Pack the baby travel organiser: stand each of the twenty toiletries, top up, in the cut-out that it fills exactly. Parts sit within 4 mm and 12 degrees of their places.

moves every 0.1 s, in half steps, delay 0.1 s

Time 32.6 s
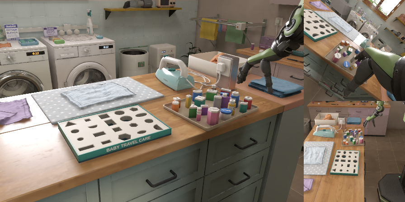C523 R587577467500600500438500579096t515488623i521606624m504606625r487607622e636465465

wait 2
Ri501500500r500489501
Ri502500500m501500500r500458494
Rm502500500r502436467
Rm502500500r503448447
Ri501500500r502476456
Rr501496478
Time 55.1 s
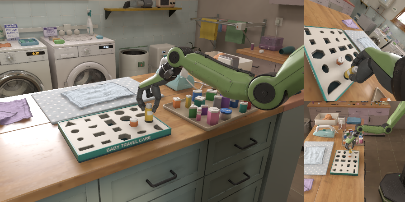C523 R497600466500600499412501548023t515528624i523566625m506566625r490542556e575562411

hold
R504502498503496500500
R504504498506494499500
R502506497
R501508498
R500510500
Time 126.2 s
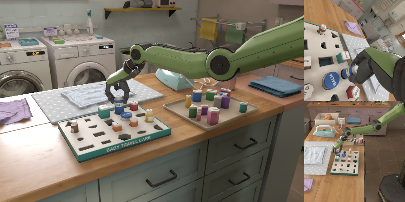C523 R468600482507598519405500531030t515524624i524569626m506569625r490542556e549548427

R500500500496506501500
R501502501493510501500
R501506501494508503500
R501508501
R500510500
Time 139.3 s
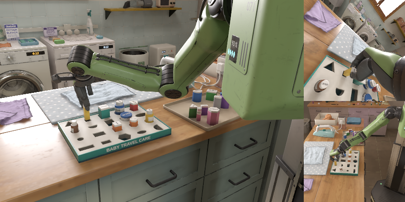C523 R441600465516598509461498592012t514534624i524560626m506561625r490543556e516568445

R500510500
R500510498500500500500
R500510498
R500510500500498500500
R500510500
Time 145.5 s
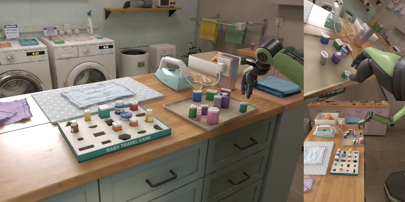C523 R595598499500600501506499600024t515528625i524567626m506567625r490540566e644574424

R500520500
R501510498
R498504499500500500500
hold
hold
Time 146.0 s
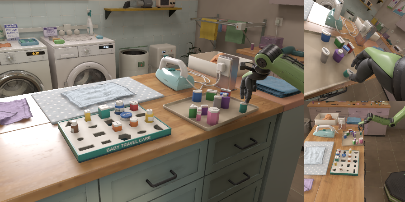C523 R595602499499600500505500600024t515528625i524567626m506567625r490540566e644575423

hold
R500510500500500503500
R499522502
R500526500
R500522500499500502500t500505500i500494500m501497501
R500514500t500506500i500493500m501496501
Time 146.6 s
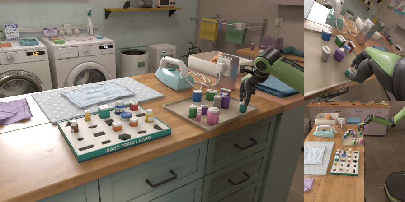C523 R595606499498600500505500600024t515528625i524566626m506566625r490540566e644576422

Ri500493499m500495500
R498502499t500505499i500493499m500494499
Rt500503500m500494500
R500502500t500502500i500499500m500499500
Rt501507498i499498499m500499499r500500499
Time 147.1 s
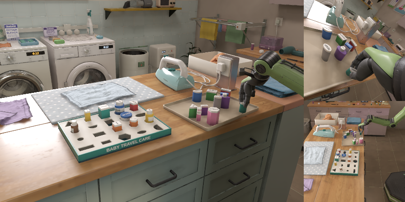C523 R594608499497600500506500600012t515533625i524558626m507561626r490540566e644576421

Rt502512496i499497498m499497497r500500497
Rt502513496i499495498m499495498
Ri499494498m500494498r500500497
Ri499493498m500494498r500500497
R500492500t501511497
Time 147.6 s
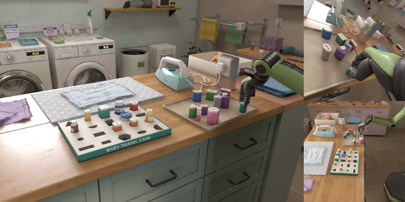C523 R594608499498600500506500600011t515535624i524559625m506561625r490540563e644576421

R500480500r500500497
R500454500503502500500
R498426499504502498500r500501497
R510414500502508497500
R533424500500522497500
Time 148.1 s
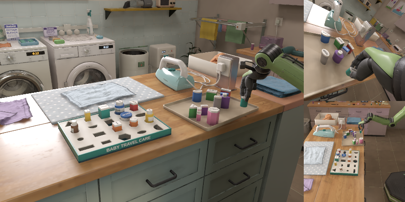C523 R594599499498600501507499600011t515534624i524559625m506561625r490541559e644574424

R552446502497532498500t501512496r500501498
R560474504498536499500
R553492504500530500500
R540500501500522500500
R523500500500514500500
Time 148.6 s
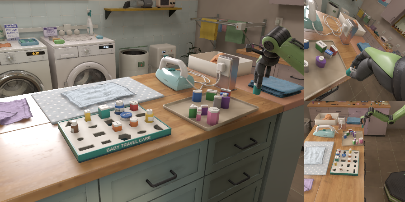C523 R606587500499600501531499595010t515534624i524559625m506561625r490542556e649569429

hold
hold
hold
B501500503
B504500510
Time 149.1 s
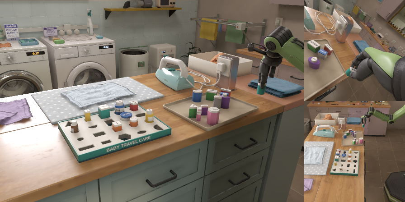C523 R609587500499600501537499593010t515534624i524559625m506561625r490542556e650569429

B508500521
R496500502 B513500533
B517501544
R494500500 B520501553
B523501560
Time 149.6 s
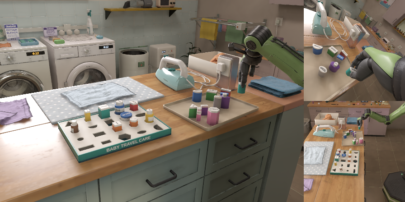C523 R586587501499600501526499597010t515534624i524559625m506561625r490542556e637569435

B526502566
B529502573
B530502577
R497500500 B531502579
R497500499500498500500 B531502580
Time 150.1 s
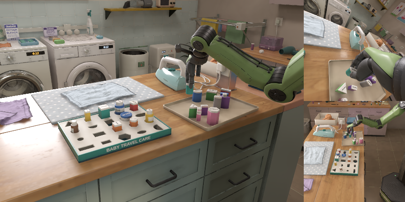C523 R531587495499600500500500600010t515534624i524559625m506561625r490542556e600569444

B531502580
B530502578
R501498497500500500500 B528502574
B525502567
B523502560
